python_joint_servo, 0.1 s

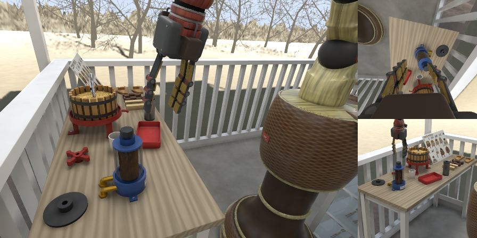R joints -33 28 12 83 -17 52 -81, 643 318 319, 22 -14 -97, 82 57 10, 62. Torso joints 262. Camera 609 735 492, -1 -89 -45, -100 -2 6
arm.servo_j([-0.571, 0.486, 0.202, 1.446, -0.297, 0.910, -1.420])
arm.gripper.move(0.062)
torso.move(0.262)

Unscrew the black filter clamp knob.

arm.servo_j([-0.490, 0.609, 0.165, 1.306, -0.189, 0.993, -1.435])
